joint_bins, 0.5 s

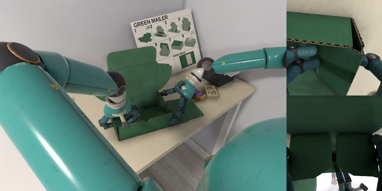R joints 68 82 -56 111 -62 39 36, 491 -165 30, 15 72 -67, -98 21 0, 126, tips 0 -84 141, 12 69 148, -12 77 145. L joints 139 45 -121 104 -80 39 155, 525 27 44, 21 -18 -96, 29 95 -12, 46, tips 0 33 130, 12 -32 128, -12 -29 130. Torso joints 386. Base. Camera 62 297 617, 60 -49 -64, -62 -78 2

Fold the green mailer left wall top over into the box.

127 129 128 129 128 128 127 255 128 128 128 128 128 128 128 128 128 128 128 128 128 128 128 128 62 128 128 128 128 128 128 128 128 128 128 128 128 128
